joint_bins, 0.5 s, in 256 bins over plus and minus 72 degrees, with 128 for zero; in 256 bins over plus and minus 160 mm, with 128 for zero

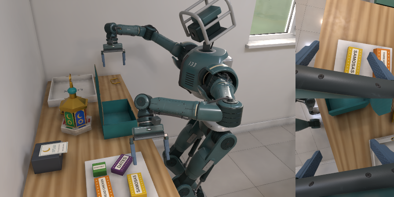R joints 119 48 -102 83 -63 96 -58, 497 -258 271, -1 19 -98, 100 7 0, 110. L joints 110 72 -109 105 -115 107 120, 421 494 160, -2 58 -81, 100 3 0, 110. Torso joints 390. Base. Camera 564 1162 754, -17 -87 -45, -98 19 0

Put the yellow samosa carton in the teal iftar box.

128 128 128 128 128 128 128 255 128 128 128 128 128 128 128 255 128 146 110 131
